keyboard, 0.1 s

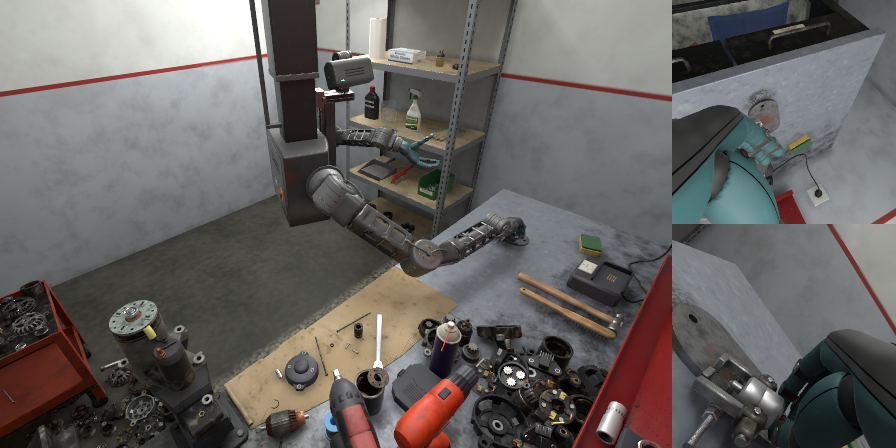R 687 833 1111, 49 87 8, 55 -37 75, 3, tips 16 42 123, 21 64 125, 4 55 124, -13 56 121. L 394 559 1362, 88 -34 -31, -32 -94 12, 96, tips 15 12 123, 21 -106 124, 4 -106 125, -13 -107 122. Base. Camera 1768, -1 56 83, 100 2 0

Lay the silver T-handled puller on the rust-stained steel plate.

R> r8 x3
